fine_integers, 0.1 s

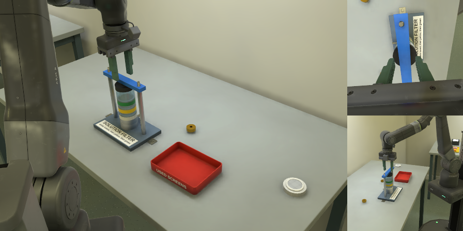R 521 -161 199, -1 0 -100, -60 80 0, 41. Camera -444 -193 668, 83 -10 -55, -14 -99 -4
52128,-16135,19898,9995,-29714,-13,4126

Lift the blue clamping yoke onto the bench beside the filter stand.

52146,-16173,18620,9993,-29705,-26,126
